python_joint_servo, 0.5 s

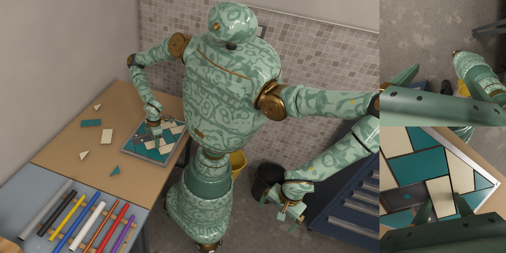R joints 26 58 -74 131 61 -88 -62, 226 -209 833, 3 10 -99, 33 94 10, 55. L joints 1 126 -46 138 93 -37 46, 212 441 997, 0 0 -100, -1 -100 0, 110. Torso joints 407. Base. Camera 771 495 1808, -54 -48 -69, -72 69 8
right.servo_j([0.445, 1.012, -1.298, 2.286, 1.059, -1.537, -1.081])
right.gripper.move(0.055)
left.servo_j([0.025, 2.192, -0.807, 2.402, 1.616, -0.648, 0.799])
left.gripper.move(0.110)
torso.move(0.407)
base.move(0.000, 0.000, 0.000)

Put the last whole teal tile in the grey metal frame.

right.servo_j([0.495, 1.136, -1.248, 2.334, 1.166, -1.508, -1.129])
right.gripper.move(0.059)
base.move(0.000, 0.000, 0.001)
